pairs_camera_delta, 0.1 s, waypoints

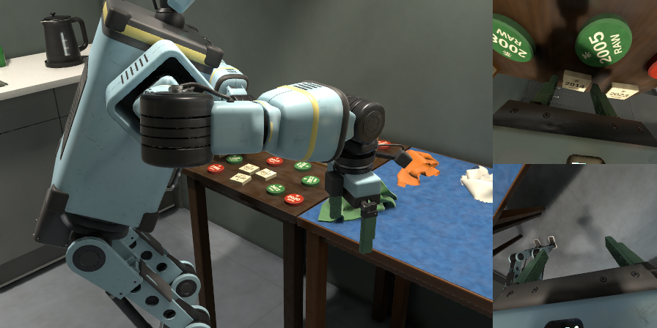R 186 115 893, 4 91 42, 27 39 -88, 110. L -86 -51 1697, -34 63 70, -69 33 -64, 62. Base. Camera 1442, -4 -91 -42

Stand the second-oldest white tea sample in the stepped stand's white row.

R: position x=+0 y=+0 z=+0 | L: position x=+0 y=+4 z=+2 | base forward=+0 left=+0 turn_left=+0.0
